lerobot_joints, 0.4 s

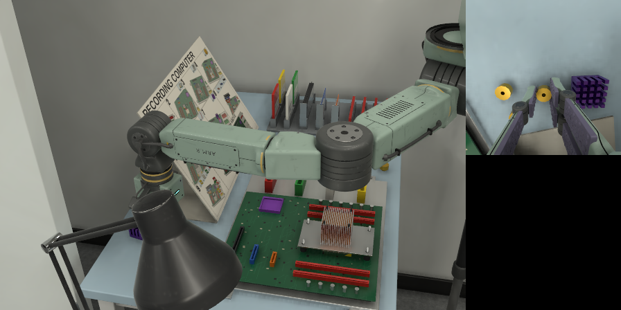R joints -64 90 92 74 89 89 -85, 776 280 21, 0 0 -100, 97 -26 0, 19. Torso joints 616. Base. Camera 359 1136 809, 24 -81 -54, -97 -26 -5
{"j1.pos": -64.1, "j2.pos": 90.4, "j3.pos": 91.6, "j4.pos": 74.1, "j5.pos": 89.1, "j6.pos": 88.6, "j7.pos": -85.2, "grip.pos": 16, "t1.pos": 615.6, "forward.pos": 0.0, "left.pos": 0.0, "turn_left.pos": 0.0}

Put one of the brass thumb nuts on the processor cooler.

{"j1.pos": -64.1, "j2.pos": 90.9, "j3.pos": 91.2, "j4.pos": 74.2, "j5.pos": 88.6, "j6.pos": 89.1, "j7.pos": -85.3, "grip.pos": 11, "t1.pos": 615.6, "forward.pos": -0.1, "left.pos": 0.0, "turn_left.pos": 0.0}
